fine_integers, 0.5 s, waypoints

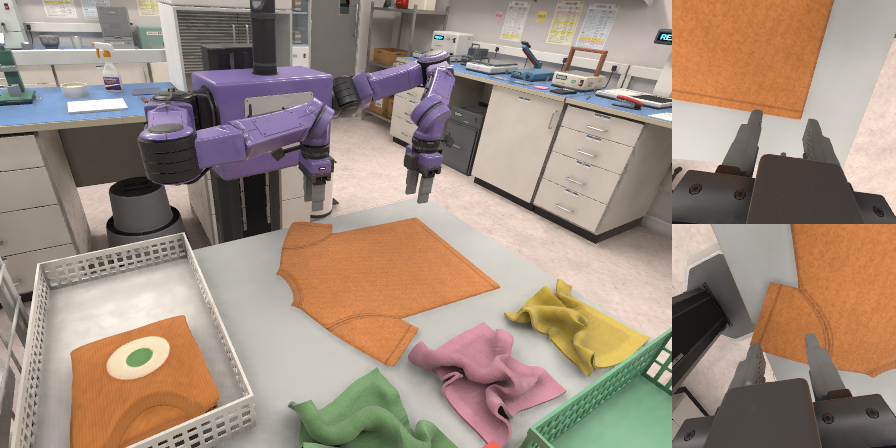R 294 -2 871, 0 0 -100, 98 -21 0, 45. L 415 246 881, 0 0 -100, -98 21 0, 46. Base. Camera 1013 -487 1319, -68 53 -51, 59 81 5
29426,-226,87108,24433,19741,32,4503,41472,24604,88132,-19725,24418,32,4557,0,0,0

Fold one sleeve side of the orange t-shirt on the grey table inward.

29078,-167,79465,24427,19754,0,4503,41239,25170,79500,-19769,24487,-5,4557,-1,0,-2
